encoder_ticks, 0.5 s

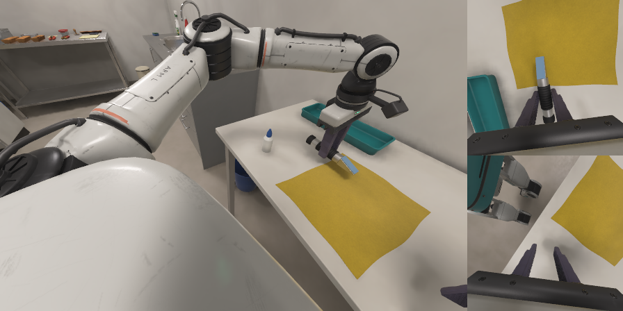R joints 142 34 -127 122 -54 69 -36, 349 -146 88, 0 0 -100, 97 23 0, 45. L joints 108 25 -104 77 100 -79 -52, 582 133 60, 18 -3 -98, -96 21 -18, 33. Torso joints 275. Base. Camera 124 61 387, 48 53 -70, 75 -67 0
3665,2437,607,3434,1434,2836,1633,45,3273,2336,862,2923,3191,1145,1454,33,275,0,0,2048

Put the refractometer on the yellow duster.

3660,2437,609,3432,1432,2838,1870,45,3283,2253,867,3047,3182,1168,1636,14,274,0,0,2048
